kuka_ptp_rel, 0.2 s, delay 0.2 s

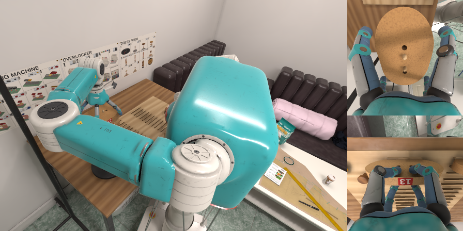R joints -22 45 -17 115 34 -77 -4, 195 -396 81, 1 1 -100, 89 46 2, 28, tips 0 -20 121, 20 0 122, 0 21 122, -20 0 122. L joints 87 16 -73 74 -93 89 -78, 456 -22 374, -1 -1 -100, -89 -46 1, 126, tips 0 81 118, 80 0 118, 0 -81 118, -80 0 119. Torso joints 628. Base. Camera 58 477 917, 13 -75 -65, -95 -28 13

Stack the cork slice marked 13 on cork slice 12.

R: PTP_REL {A1 -0.60, A2 3.01, A3 3.44, A4 6.88, A5 3.65, A6 -4.71, A7 2.17}
R: GRIP(12.9)
L: PTP_REL {A1 2.94, A2 0.77, A3 2.54, A4 -0.99, A5 3.27, A6 2.87, A7 1.83}
L: SET_index({index_x -1.7, index_y 0.0, index_z 1.2})
L: SET_middle({middle_x 0.0, middle_y 2.1, middle_z 0.9})
L: SET_ring({ring_x 1.0, ring_y 0.0, ring_z 0.9})
